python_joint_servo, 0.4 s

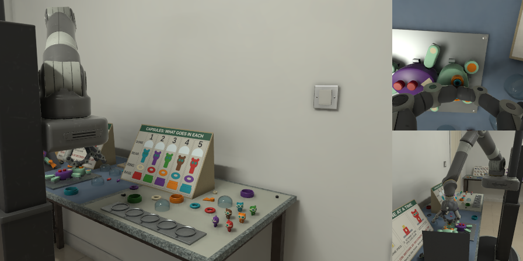R joints -65 49 -8 106 7 29 35, 327 448 51, 0 1 -100, 100 9 0, 0, tips 0 -12 155, 30 116 164, 0 7 157, -30 115 164. Torso joints 854. Base. Camera -376 -929 441, 73 67 -15, 67 -74 1
arm.servo_j([-1.140, 0.851, -0.133, 1.858, 0.122, 0.508, 0.608])
arm.gripper.move(0.000)
arm.move_thumb(0.000, -0.012, 0.155)
arm.move_index(0.030, 0.116, 0.164)
arm.move_middle(0.000, 0.007, 0.157)
arm.move_ring(-0.030, 0.115, 0.164)
torso.move(0.854)
base.move(0.000, 0.000, 0.000)

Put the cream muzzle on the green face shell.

arm.servo_j([-1.163, 0.721, -0.192, 1.954, 0.110, 0.574, 0.654])
arm.gripper.move(0.023)
arm.move_thumb(0.000, -0.024, 0.158)
arm.move_index(0.030, 0.125, 0.157)
arm.move_middle(0.000, 0.022, 0.160)
arm.move_ring(-0.030, 0.124, 0.157)
